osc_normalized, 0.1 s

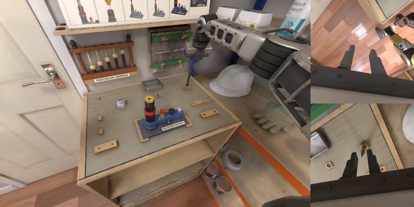R 664 -344 164, 27 -4 -96, -14 -99 0, 23. L 311 309 239, 0 0 -100, -71 -70 0, 35. Base. Head -13 44. Camera 120 -19 470, 70 -16 -69, -23 -97 0

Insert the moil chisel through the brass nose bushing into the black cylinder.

[0.003, 0.000, -0.081, 0.000, 0.000, 0.000, 0.59, 0.000, 0.000, 0.000, 0.000, 0.000, 0.000, 0.36, 0.000, 0.000, 0.000, 0.000, 0.000]
